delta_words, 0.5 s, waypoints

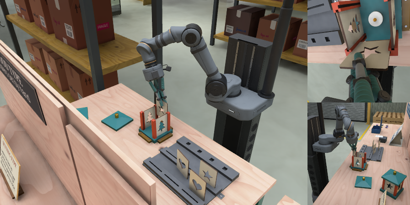R 31 743 1142, 28 90 -33, -89 37 27, 9. Base. Camera 914, -1 54 84, 100 3 0

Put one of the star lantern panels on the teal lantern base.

R down 53 tipaway 0 close 9 B500500500
